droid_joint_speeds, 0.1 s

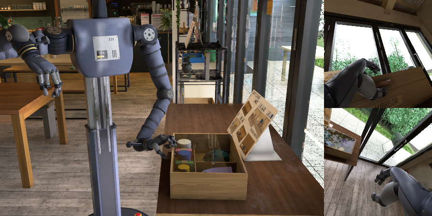R joints 62 80 -49 116 92 -67 -1, 475 -326 469, 1 1 -100, 82 57 1, 30, tips 15 24 124, 24 69 125, 6 69 125, -10 40 66, -21 39 60. L joints 7 19 -76 64 -87 -101 150, 407 175 106, 93 19 -33, -24 -39 -89, 54, tips 19 -15 124, 24 -83 125, 6 -84 125, -10 -40 67, -21 -39 62. Torso joints 929. Base. Camera 1617 -466 743, -85 43 -30, 45 89 -2

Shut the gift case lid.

[-0.03, 0.09, 0.01, 0.04, 0.06, 0.06, -0.04, 0.69, 0.000, 0.000, 0.000, 0.000, 0.000, 0.000, 0.000, 0.000, 0.000, 0.000, 0.000, 0.000, 0.000, 0.000, 0.000, -0.05, -0.13, -0.04, 0.01, -0.08, -0.10, -0.12, 0.10, -0.005, 0.038, 0.001, 0.000, -0.025, 0.001, 0.000, -0.033, 0.000, 0.000, 0.000, 0.000, 0.000, 0.000, 0.000, 0.001, 0.000, 0.000, 0.00]
